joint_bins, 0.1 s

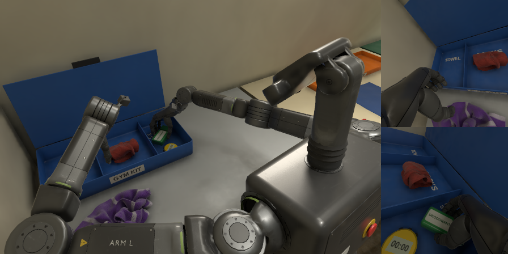R joints 82 -1 -61 31 79 -55 -10, 697 38 26, -16 22 -96, 82 58 0, 47, tips 14 15 124, 21 77 126, 4 77 126, -13 77 122, -28 76 109. L joints 108 61 -84 106 68 -92 70, 535 331 201, -8 -5 -100, -88 -47 9, 50, tips 15 -14 124, 21 -79 125, 4 -80 125, -12 -80 122, -28 -82 110. Torso joints 187. Base. Camera -94 411 777, 64 -43 -64, -57 -82 -3

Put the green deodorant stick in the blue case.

128 128 128 128 128 128 128 126 129 127 128 128 130 128 128 130 128 128 129 127 127 129 128 128 128 128 128 128 128 128 135 128 128 128 128 128 128 128 128 128 128 128 128 128 128 128 128 128 128 128
